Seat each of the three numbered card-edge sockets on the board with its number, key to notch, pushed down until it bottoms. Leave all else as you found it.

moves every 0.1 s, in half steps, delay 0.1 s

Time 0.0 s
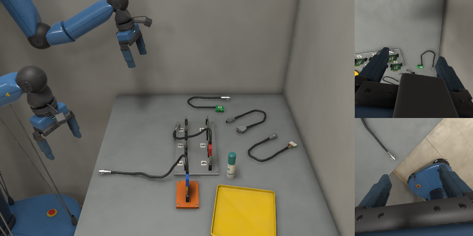C534 R412670462516599502442511419094e326634466 L456657576522597499534493594094e369629574

hold
B501500500
B504500500
L500500500 B508499500
B513499500
B517499500
B520499500
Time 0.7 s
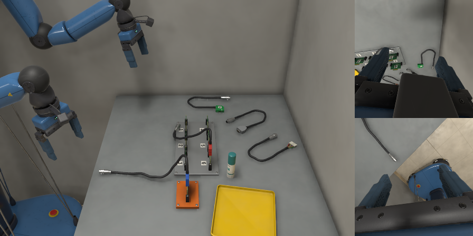C534 R414669461516599502442511419094e329634465 L459656576523597499534493594094e372629573

B523498500
B526498500
B529498500
B531498500
B533497500
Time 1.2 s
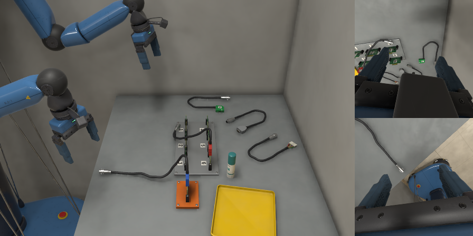C534 R428669457516599502442511419094e342634461 L472657572522597499534493594094e385629569

B535497500
B537497500
B537497500
B537497500
B537498500
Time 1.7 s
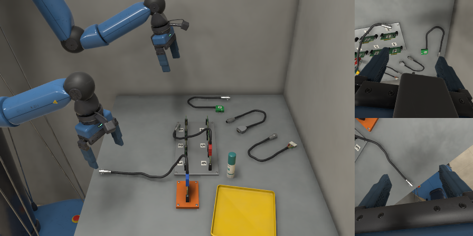C534 R447670451516599502442511419094e361634456 L492657566522597499534493594094e404629563

B536498500
B534497500
B533497500
B531498500
B529498500
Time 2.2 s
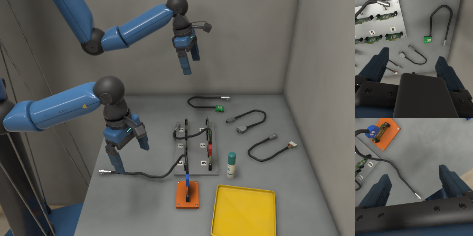C534 R466670446516599502442511419094e380634450 L511657561522597499534493594094e423629558

B526498500
B523498500
B519499500
B516499500
B512499500
